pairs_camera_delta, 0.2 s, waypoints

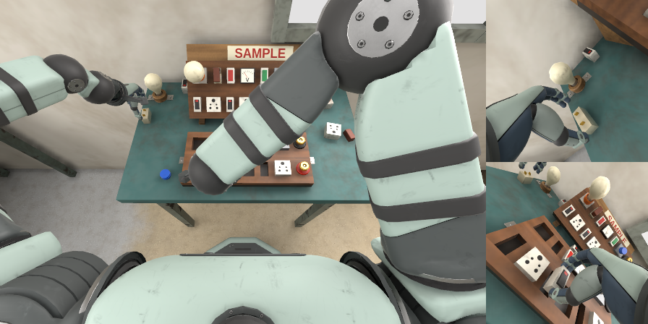R -42 1 564, 1 45 89, 1 -89 45, 38, tips 13 12 104, 20 63 105, 6 63 105, -9 36 47. L -325 -173 665, 0 45 89, 11 89 -45, 60, tips 13 -3 104, 20 -75 105, 5 -75 105, -8 -34 55. Base. Head 0 63. Camera 570, 0 -45 -89

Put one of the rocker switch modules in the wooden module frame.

R: position x=+1 y=+0 z=+1 grip=-15 thumb thumb_x=+2 thumb_y=+26 thumb_z=-6 index index_x=-1 index_y=-13 index_z=-3 middle middle_x=-1 middle_y=-13 middle_z=-4 ring ring_x=+0 ring_y=+0 ring_z=+0 | L: position x=+1 y=+0 z=+0 grip=+1 thumb thumb_x=+0 thumb_y=+0 thumb_z=+0 index index_x=+0 index_y=+0 index_z=+0 middle middle_x=+0 middle_y=+0 middle_z=+0 ring ring_x=+0 ring_y=+0 ring_z=-1 | base forward=+0 left=+0 turn_left=+0.0
